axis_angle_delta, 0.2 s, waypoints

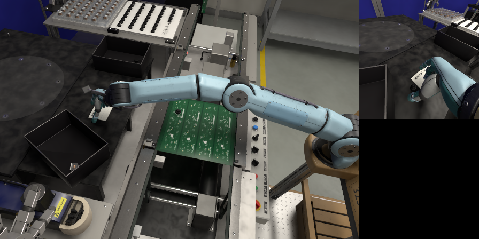R 1175 -40 55, 41 21 -88, 44 -90 -1, 56, tips 16 -2 125, 15 94 125, 6 43 74, -10 40 66, -21 39 60. Camera 765 599 867, 6 -64 -77, -98 -19 8

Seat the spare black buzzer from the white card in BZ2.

position: 0.2 1.4 -1.2; rotation: 0.36 0.27 0.89 5.0; gripper: 4.3; thumb: 0.0 0.9 -0.6; index: 0.0 -1.1 -1.0; middle: 0.0 0.0 0.0; ring: 0.0 0.0 -0.1; little: 0.1 0.0 0.1
